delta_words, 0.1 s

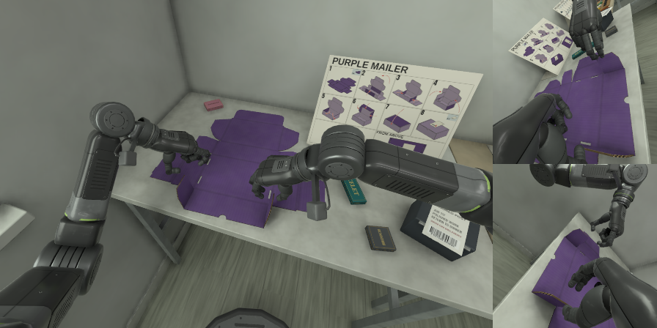R 58 443 295, 4 99 15, -95 -1 32, 30, tips 15 24 125, 23 68 126, 6 70 125, -10 40 66, -21 39 60. L -156 446 380, 7 100 2, -94 7 -33, 30, tips 16 -15 107, 16 -78 107, 6 -44 74, -10 -40 66, -21 -39 59. Base. Head 3 44. Camera 544, 0 75 67, 100 0 0

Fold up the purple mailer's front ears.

R right 1 down 22 near 1 ccw 1 close 5t500502500i500499500m500498500r499500500l500500499 L right 0 open 1t500500500i500500500m500500500r500500501l501500499 B500500500
